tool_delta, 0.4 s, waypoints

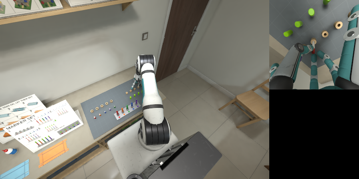R 44 898 771, 0 100 -1, -55 1 84, 16, tips 0 -16 147, 112 -37 129, 10 13 147, -9 13 147, -113 -36 129. Base. Camera 1000, 0 80 60, 100 0 0

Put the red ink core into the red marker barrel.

R499500504500500500487t500506499i499500501m496496498r504495499l500500500 B500500500
